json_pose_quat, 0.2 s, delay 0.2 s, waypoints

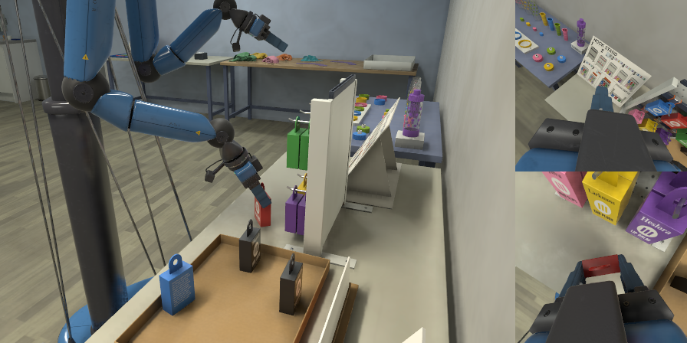R 391 -170 825, 49 8 -87, 16 -99 0, 60. L 511 194 1196, 84 -4 -54, 0 -100 8, 0. Base. Camera 258 -1136 1301, 12 92 -38, 99 -13 0
{"right": {"position": [0.391, -0.170, 0.825], "rotation": [0.021, -0.963, -0.078, -0.256], "gripper": 0.060}, "left": {"position": [0.511, 0.194, 1.196], "rotation": [0.034, 0.878, 0.017, 0.477], "gripper": 0.000}, "base": [0.000, 0.000, 0.000]}

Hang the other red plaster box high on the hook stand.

{"right": {"position": [0.394, -0.168, 0.857], "rotation": [0.020, -0.962, -0.084, -0.260], "gripper": 0.054}, "left": {"position": [0.511, 0.194, 1.195]}, "base": [-0.001, 0.000, 0.001]}
